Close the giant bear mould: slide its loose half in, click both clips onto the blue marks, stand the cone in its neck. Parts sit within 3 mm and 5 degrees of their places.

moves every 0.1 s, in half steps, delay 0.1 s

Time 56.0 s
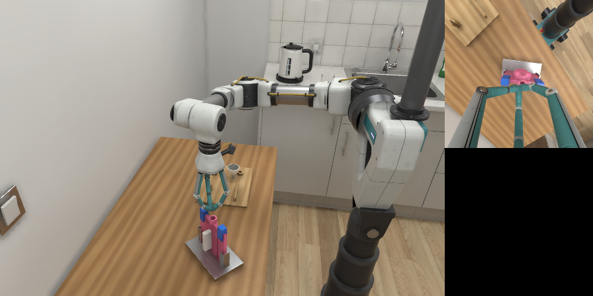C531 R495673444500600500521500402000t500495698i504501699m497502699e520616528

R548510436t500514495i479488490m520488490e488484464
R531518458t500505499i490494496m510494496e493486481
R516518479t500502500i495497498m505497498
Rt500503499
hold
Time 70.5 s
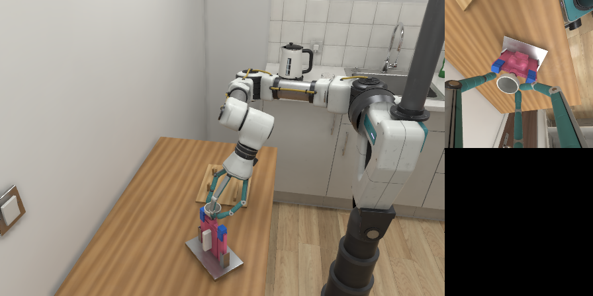C531 R496673441463592484539500408045t500434698i509504698m490504698e525613541

hold
Ri502502501
Rm500501500
hold
hold
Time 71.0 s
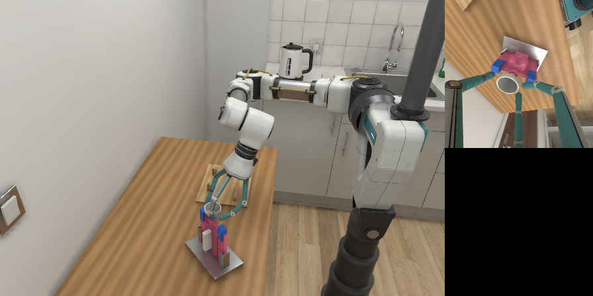C531 R496673441463592484539500408052t500432699i513507700m487508700e525613541

R507478497
R511458498
R517430499
R522412502
R527398505e503442507
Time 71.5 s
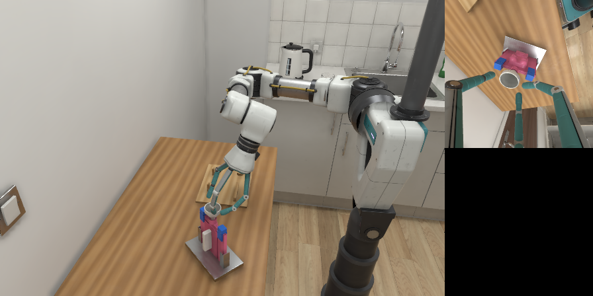C531 R498662442463591484539500408052t500432699i513507700m487508700e524608541

R526392507e505436508
R525402506
R520420506
R515448502
hold
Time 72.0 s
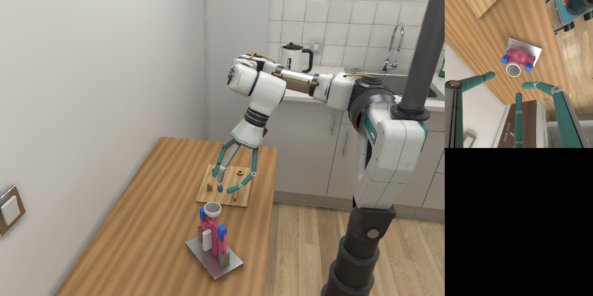C531 R502647443463591484539500408052t500432699i513507700m487508700e525598541

R506488499
hold
hold
hold
hold
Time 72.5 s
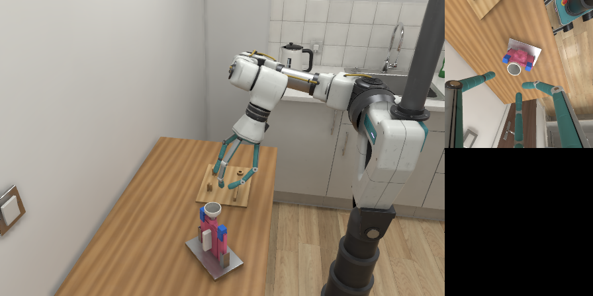C531 R503646443463592484539500408052t500432699i513507700m487508700e525597541

hold
hold
hold
hold
hold
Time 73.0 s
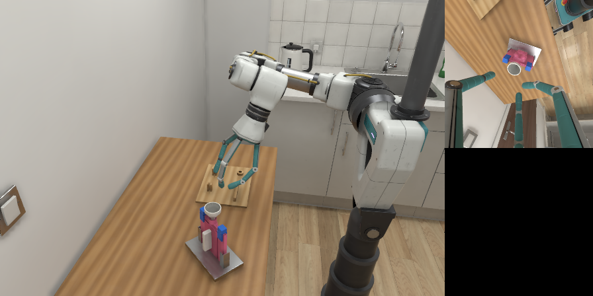C531 R503646443463592484539500408052t500432699i513507700m487508700e525597541

hold
hold
hold
hold
hold
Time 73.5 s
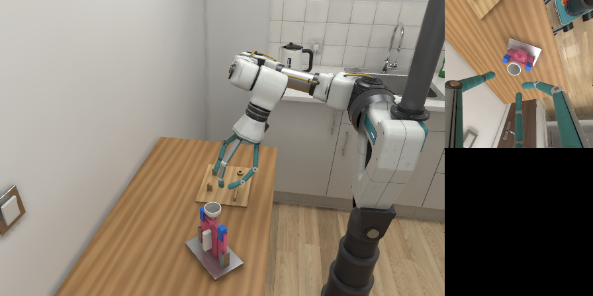C531 R503646443463592484539500408052t500432699i513507700m487508700e525597541

hold
hold
hold
hold
hold
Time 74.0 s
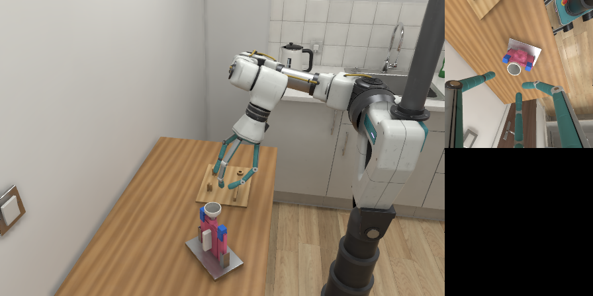C531 R503646443463592484539500408052t500432699i513507700m487508700e525597541

done
